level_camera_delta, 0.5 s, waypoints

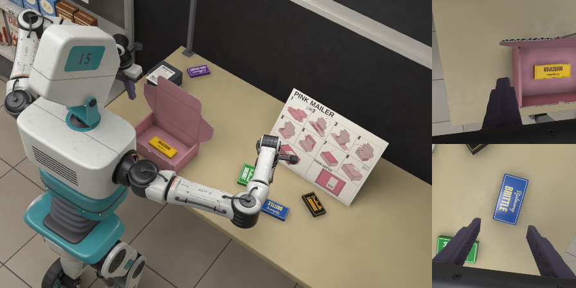R 362 1527 1039, 15 99 -2, -31 3 -95, 80. L -169 1452 1392, 17 99 1, 85 -14 -50, 0. Base. Camera 1635, 9 77 63, 99 -11 0

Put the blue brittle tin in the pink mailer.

R541503479499514505500 L500501500500500500500 B500500500
